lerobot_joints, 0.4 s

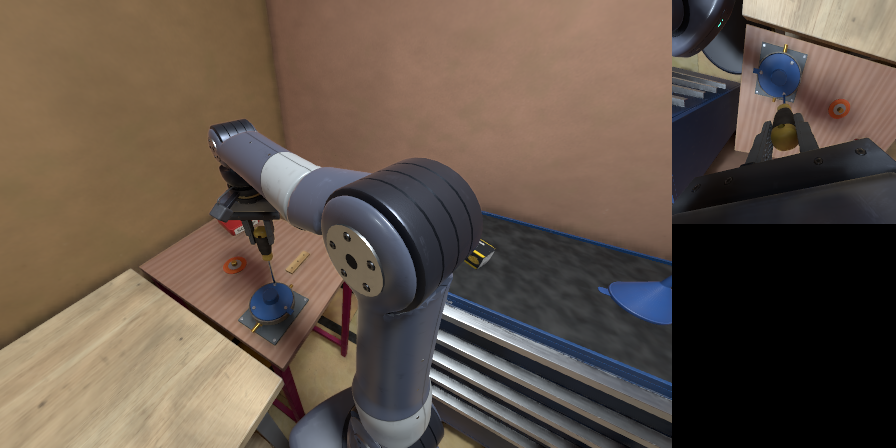R joints -18 16 73 0 90 -141, 453 124 238, 2 0 -100, 37 93 0, 31. Torso joints 476. Base. Camera 19 121 612, 71 -30 -64, -39 -92 0
{"j1.pos": -17.6, "j2.pos": 16.1, "j3.pos": 73.4, "j4.pos": -0.4, "j5.pos": 89.7, "j6.pos": -140.6, "grip.pos": 28, "t1.pos": 475.9, "forward.pos": 0.0, "left.pos": 0.0, "turn_left.pos": 0.0}

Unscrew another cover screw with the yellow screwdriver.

{"j1.pos": -18.3, "j2.pos": 15.6, "j3.pos": 71.6, "j4.pos": -0.5, "j5.pos": 92.0, "j6.pos": -101.8, "grip.pos": 19, "t1.pos": 476.0, "forward.pos": 0.0, "left.pos": 0.0, "turn_left.pos": 0.0}
